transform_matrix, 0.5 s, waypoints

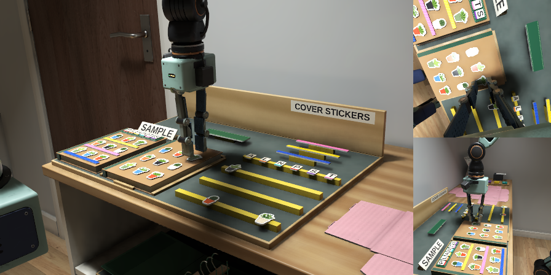R 516 113 63, 0 0 -100, 100 8 0, 27. Camera -84 -603 400, 63 71 -33, 73 -68 -6
matrix: -0.085 0.996 -0.004 0.516 0.996 0.085 0.003 0.113 0.003 -0.004 -1.000 0.063; gripper: 0.027

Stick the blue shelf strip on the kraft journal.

matrix: 0.273 0.961 0.041 0.553 0.961 -0.275 0.039 0.076 0.049 0.029 -0.998 0.074; gripper: 0.077
